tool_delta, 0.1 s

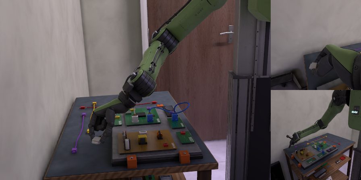R -138 391 856, -26 84 -48, -88 0 48, 10, tips 15 30 124, 16 66 125, 7 45 63, -10 42 56. Base. Camera 1271, -1 27 96, 100 5 0

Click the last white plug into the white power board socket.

R507501488501499500490t501509497i501491497m500500500r500499501 B500500500
